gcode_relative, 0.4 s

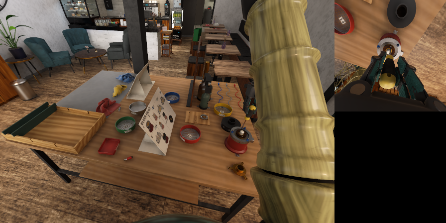R 617 -673 293, -19 6 -98, -35 -94 1, 32. Base. Head -16 40. Camera 132 -23 818, 74 -21 -64, -27 -96 0

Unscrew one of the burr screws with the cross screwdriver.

G91 G1 X-2.1 Y0.3 Z2.4 A-3.6 B-8.7 C0.3 S0.3
